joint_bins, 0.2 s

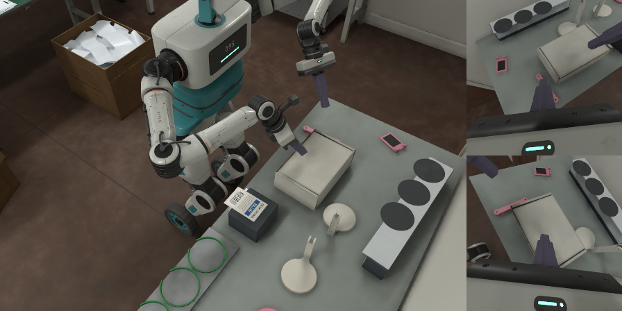R joints 83 46 -79 118 -108 68 20, 497 -73 127, 41 39 -83, 78 -61 10, 0. L joints 109 55 -102 133 -109 65 59, 462 135 157, 53 -25 -81, -42 -91 0, 0. Torso joints 301. Base. Camera 825 -879 1141, -38 50 -78, 80 60 -1

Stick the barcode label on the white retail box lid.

135 136 125 136 124 133 109 52 128 128 128 128 129 128 128 3 127 128 128 128
